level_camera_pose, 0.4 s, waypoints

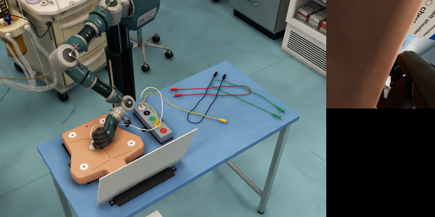R -310 1255 1105, -90 27 -35, 36 0 -93, 1, tips 17 36 106, 18 57 108, 7 46 62, -10 44 56, -22 42 50. Base. Camera 1340, -1 69 72, 100 1 0
R422814526410527465536500407001t500500500i500500500m500500500r500500500l500500500 B500500500

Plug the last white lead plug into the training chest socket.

R423816527410527465536501407000t503522485i505478483l500500499
